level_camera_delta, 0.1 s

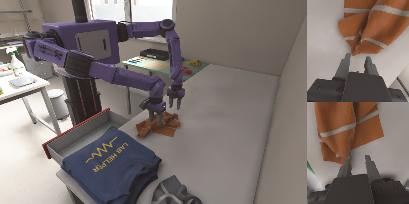R 13 545 732, 0 100 0, 83 0 -55, 37. L 133 554 894, 0 100 -1, -88 0 48, 37. Base. Camera 1416, 0 50 86, 100 0 0

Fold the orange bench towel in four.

R539500504499489499500 L503493510500481500500 B500500500
